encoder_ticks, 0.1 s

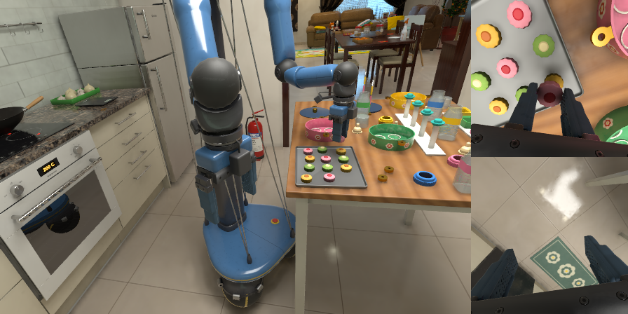R joints 37 29 85 0 -114 -37, 491 -525 201, 0 0 -100, 0 100 0, 94. L joints -20 4 99 0 -102 16, 437 86 77, 0 0 -100, 7 100 0, 34. Torso joints 803. Base. Camera 801 -799 519, -63 61 -48, 73 68 -10
2469,2381,3013,2048,750,1627,94,1823,2092,3169,2051,882,2228,34,803,0,0,2048

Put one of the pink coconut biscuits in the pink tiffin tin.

2469,2380,3014,2048,750,1627,94,1883,2018,3252,2049,873,2171,33,803,0,0,2048
